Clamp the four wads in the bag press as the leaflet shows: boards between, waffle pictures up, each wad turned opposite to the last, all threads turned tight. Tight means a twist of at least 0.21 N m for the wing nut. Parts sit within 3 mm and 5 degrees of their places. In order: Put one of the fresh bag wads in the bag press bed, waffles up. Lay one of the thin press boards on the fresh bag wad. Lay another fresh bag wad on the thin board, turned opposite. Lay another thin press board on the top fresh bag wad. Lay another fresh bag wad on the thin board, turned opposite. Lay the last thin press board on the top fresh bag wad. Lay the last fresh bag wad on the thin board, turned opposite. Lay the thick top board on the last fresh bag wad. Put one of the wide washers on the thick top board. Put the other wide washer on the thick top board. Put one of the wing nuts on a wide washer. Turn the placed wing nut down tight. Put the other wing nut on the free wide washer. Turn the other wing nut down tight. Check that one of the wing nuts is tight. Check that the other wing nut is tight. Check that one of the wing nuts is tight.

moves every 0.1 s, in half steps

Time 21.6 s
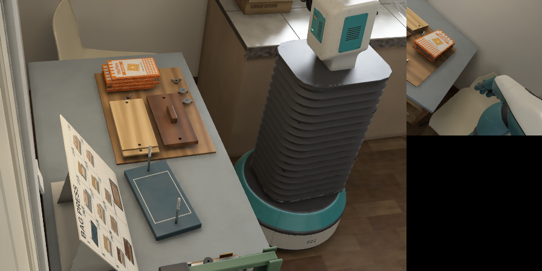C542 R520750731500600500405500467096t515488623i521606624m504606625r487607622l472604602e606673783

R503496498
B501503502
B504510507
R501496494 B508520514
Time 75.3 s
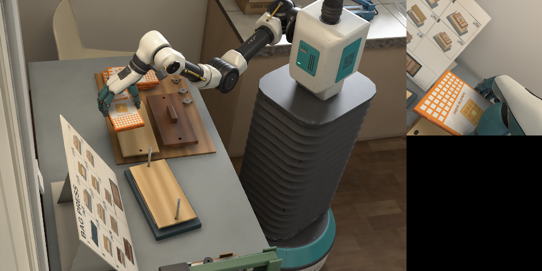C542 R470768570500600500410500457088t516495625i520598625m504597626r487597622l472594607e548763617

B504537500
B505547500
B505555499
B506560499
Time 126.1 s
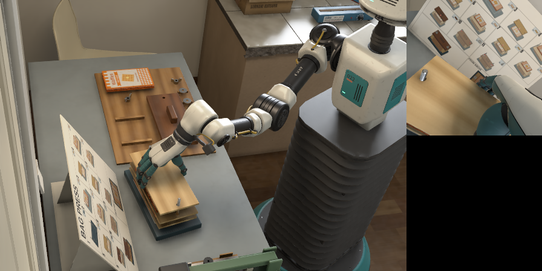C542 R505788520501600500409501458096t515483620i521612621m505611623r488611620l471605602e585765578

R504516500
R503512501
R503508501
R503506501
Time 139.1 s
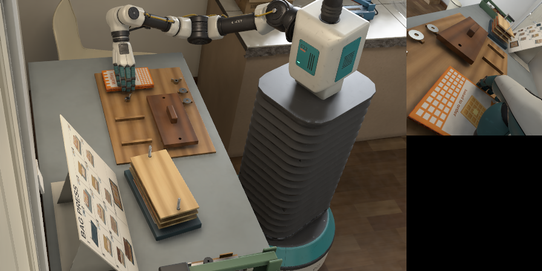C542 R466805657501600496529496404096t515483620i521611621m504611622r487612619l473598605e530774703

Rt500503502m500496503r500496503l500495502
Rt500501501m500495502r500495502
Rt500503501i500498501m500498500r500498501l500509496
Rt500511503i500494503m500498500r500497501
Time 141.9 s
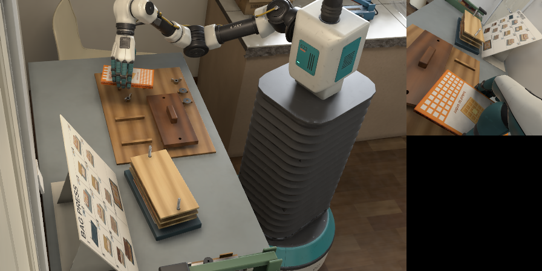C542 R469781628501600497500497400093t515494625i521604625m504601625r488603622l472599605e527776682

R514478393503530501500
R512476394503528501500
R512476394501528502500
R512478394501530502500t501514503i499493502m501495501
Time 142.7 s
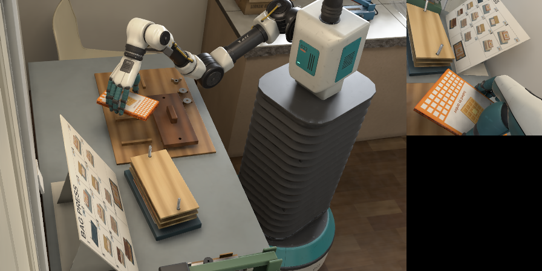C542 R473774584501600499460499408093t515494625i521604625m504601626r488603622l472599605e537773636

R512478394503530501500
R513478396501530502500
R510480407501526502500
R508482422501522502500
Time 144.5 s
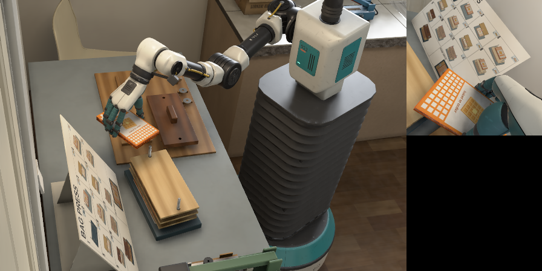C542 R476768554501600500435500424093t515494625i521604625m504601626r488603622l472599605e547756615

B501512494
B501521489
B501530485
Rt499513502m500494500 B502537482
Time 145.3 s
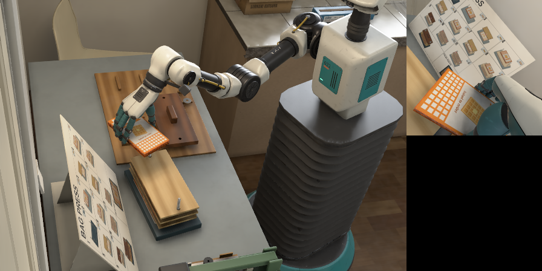C542 R485768546501600500426500432091t515495625i521603625m504601626r488603622l472599605e562756600

R503496498 B504564468
B505567467
B505569466
B505569465
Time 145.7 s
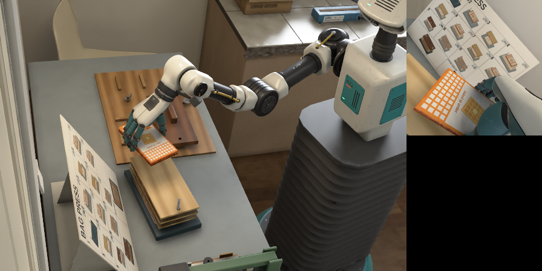C542 R493768538501600500420500440091t515496625i521603625m504600626r488603622l472597606e574756584

B505569465
B505567466
B505565467
B504561470
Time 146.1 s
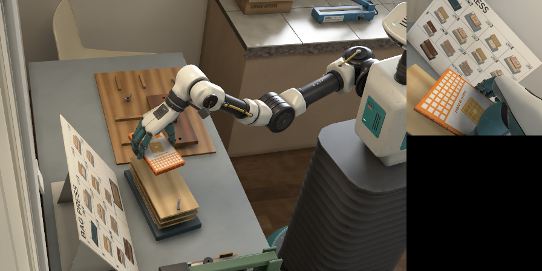C542 R499768529500600500414500449091t515496625i521603625m504600626r488603622l472597606e585756567

B503556472
B503550475
B503544478
B502536482
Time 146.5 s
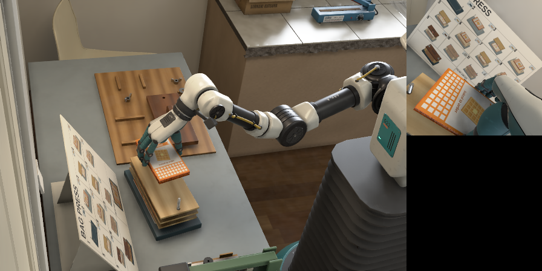C542 R503768522500600500411500455091t515496625i521603625m504600626r488603622l472597606e592756553

B502529485
B501521489
B501512494
hold
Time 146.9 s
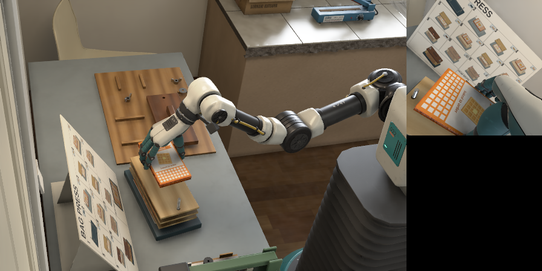C542 R505768520500600500409500458091t515496625i521603625m504600626r488603622l472597606e594756547

hold
hold
hold
hold
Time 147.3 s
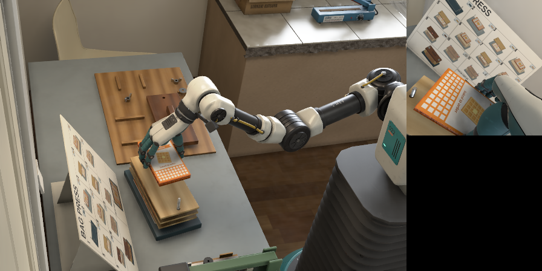C542 R504768521501600500409500458091t515496625i521603625m504600626r488603622l472597606e594756547

R509508492
R512520493501498502500
R510518494
hold
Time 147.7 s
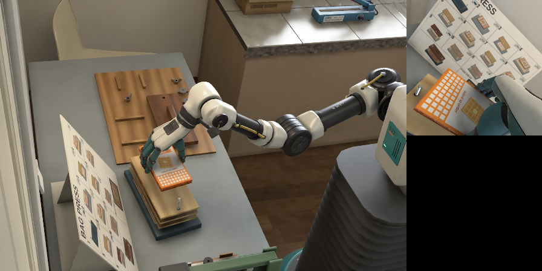C542 R505772520500600500410500457091t515496625i521603625m504600626r488603622l472597606e596759547

hold
hold
R503516501500500504500
R503536501500500507500
R503548501
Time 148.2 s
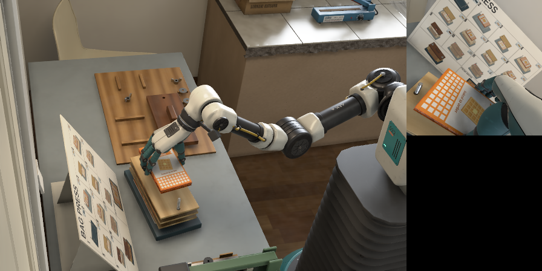C542 R505776520498600500410498457091t515496625i521603625m504600626r488603622l472597606e597763547

R503540501
R503534501
R503528501
R502518499
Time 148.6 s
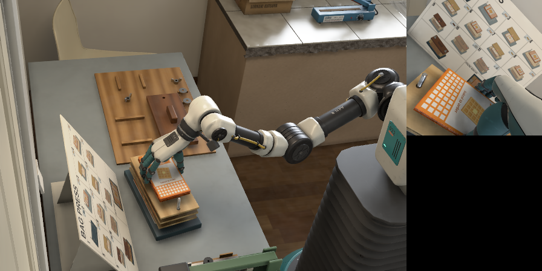C542 R505783520497600500410497457091t515496625i521603625m504600626r488603622l472597606e599768547

R502514499
R503512498
R503508498
R503502498
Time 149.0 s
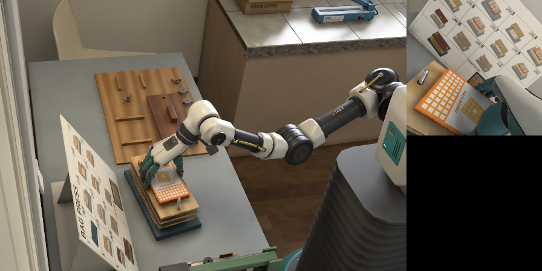C542 R505787520497600500410497457091t515496625i521603625m504600626r488603622l472597606e600769547

hold
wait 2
Rt500507501i500497501m500496500
Rt499500500i500499500m500499500
Rt500498500i500502500m500502500r500502500l500502499
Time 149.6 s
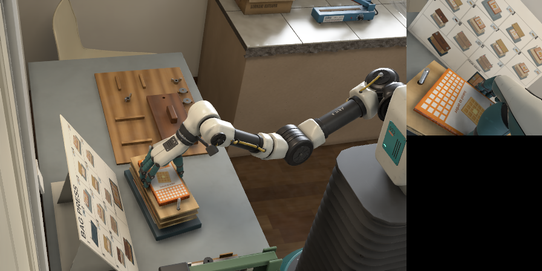C542 R505787520497600500410497457092t515495625i521603625m504601626r488603622l472597606e600769547

Rt500497499i500504499m500504500r500505499l500504498
Rt501493497i500509495m500511496r500510495l500512493
Rt500484492i500513493m500512494r500512493l500515490
Rt500487493i500509494m500511494r500508495
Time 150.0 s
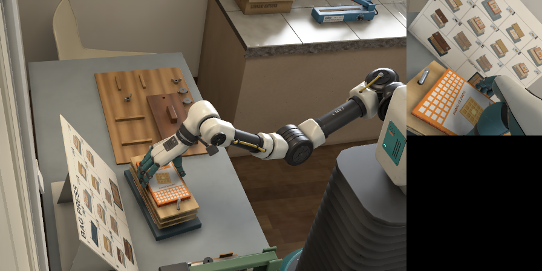C542 R505787520497600500410497457096t515484621i521613620m504611622r488613618l472608600e600769547

Rt500493496i500503498m500505497
Rr499501500l499503498
hold
Rt500500499
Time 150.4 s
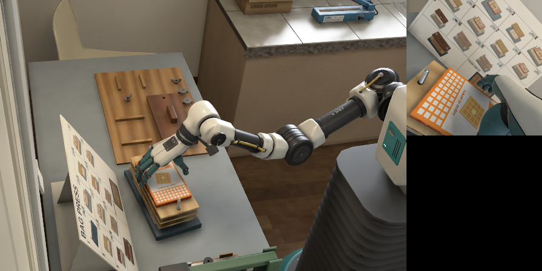C542 R505787520497600500410497457096t515478617i521616618m504616619r487617616l472613596e600769547

hold
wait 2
R499500498501500497500
R499504498501500494500
R503502501
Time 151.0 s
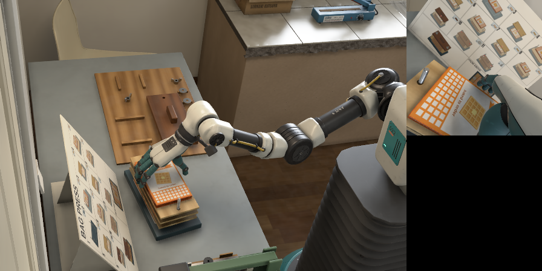C542 R505788520499600500410499457096t515478617i521616618m504616619r487617616l472614595e599768548

R509500504
R511498503
R511498503
R509496499
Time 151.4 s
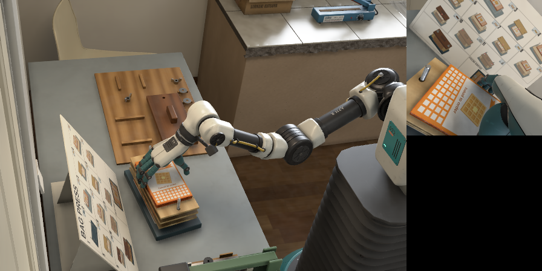C542 R506788520499600500410499457096t515478617i521616618m504616619r487617616l472614595e600769548

R504496500
R498496497
R492496495
hold
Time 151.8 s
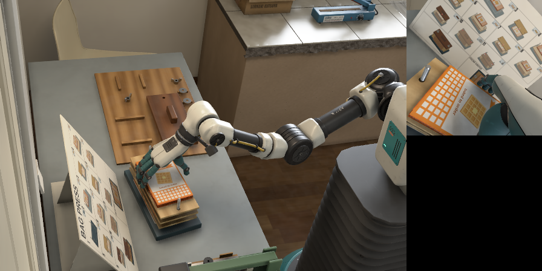C542 R506788520499600500410500457096t515478617i521616618m504616619r487617616l472614595e599769548

hold
hold
R503474498
R503450498
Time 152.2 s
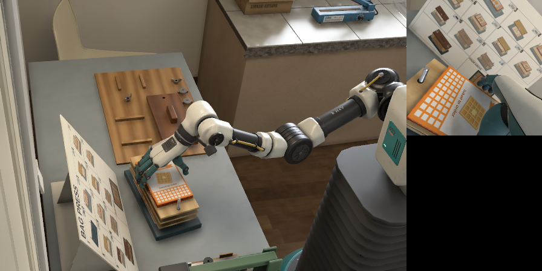C542 R505787520500600500410500457096t515478617i521616618m504616619r487617616l472614595e599768548

R502422499
R504412510
R505422542499502498500
R508444573499504498500
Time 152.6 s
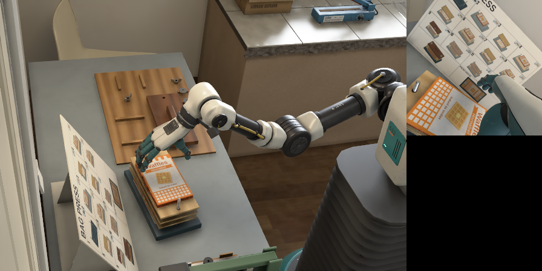C542 R505772523500600500410500457096t515478617i521616618m504616619r487617616l472614595e595760548

R507470599500506500500
R509486610500506500500
R510496611
R509496610502504499500
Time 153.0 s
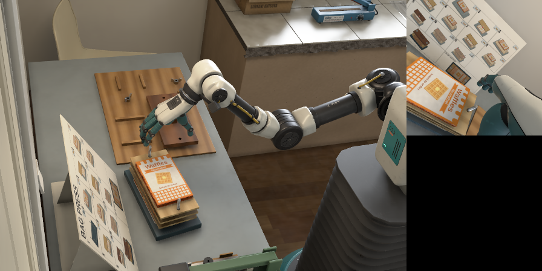C542 R506768544500600500408500461096t515478617i521616618m504616619r487617616l472614595e593765561

R509500610502506499500
R509506610500506500500
R509518610500506500500
R510530607500506500500
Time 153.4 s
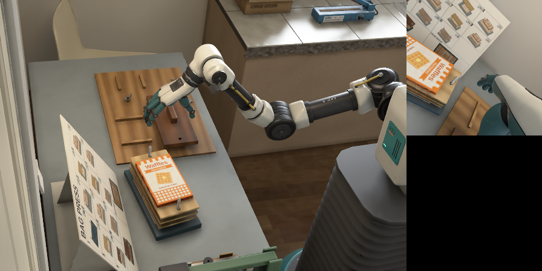C542 R507770567500600500407500464096t515478617i521616618m504616619r487617616l472614595e592770576

R510538604499506498500
R509538602
R508538603500504500500
R508540601500506500500
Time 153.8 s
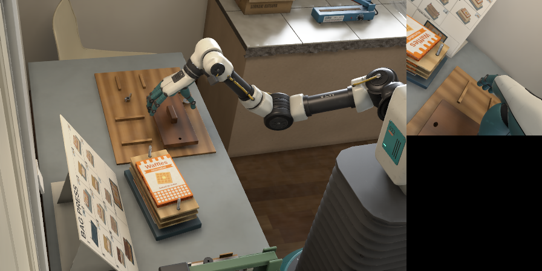C542 R508779588500600500406500467096t515478617i521616618m504616619r487617616l472614595e595776595

R507538587
R506534571500504500500
R506532551
R507532534
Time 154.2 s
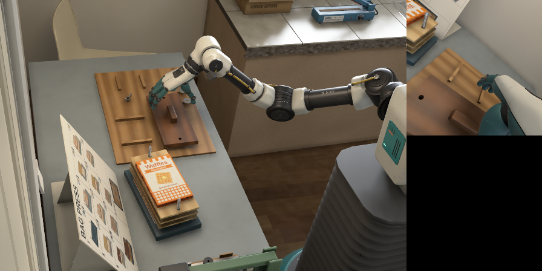C542 R509787604501600499405500470096t515478617i521616618m504616619r487617616l472614595e600778607

R504520514
hold
R502496499
hold
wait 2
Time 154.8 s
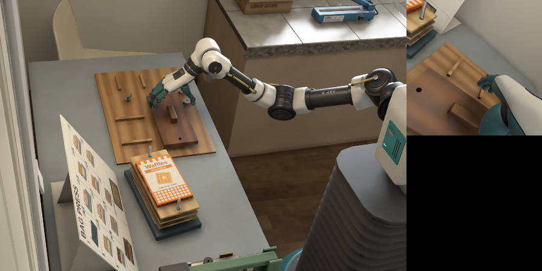C542 R509790606501600499405500470096t515478617i521616618m504616619r487617616l472614595e601779609

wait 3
R501512497
R501528497501502502500
R502542499
R502540499
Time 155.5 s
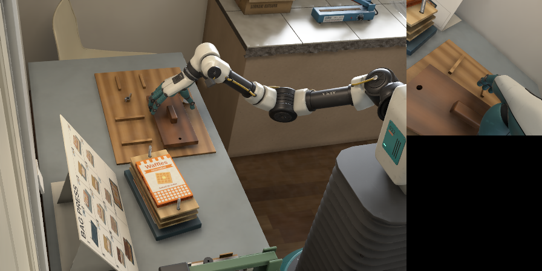C542 R509795606500600500404500471096t515478617i521616618m504616619r487617616l472614595e603781609

R502534499
R502526499
R502520499503500501500
R503516498
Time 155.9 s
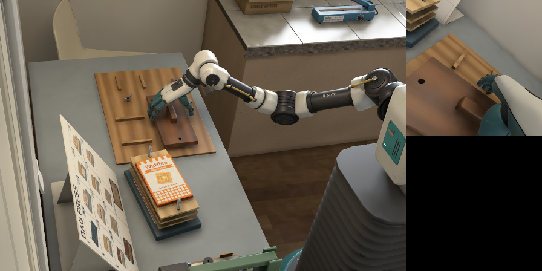C542 R508802606500600500404500471096t515478617i521616618m504616619r487617616l472614595e605784609

R503510498
R502506499
R502502499
hold
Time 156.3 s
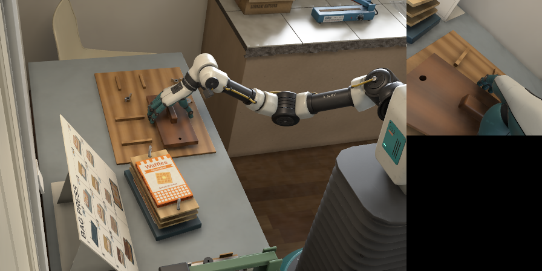C542 R508804606500600501404500471096t515478617i521616618m504616619r487617616l472614595e605785608

hold
hold
Rt500504503i500495503m500495503r500494503l500495504
hold
Ri500495503m500495503r500495503l500496503
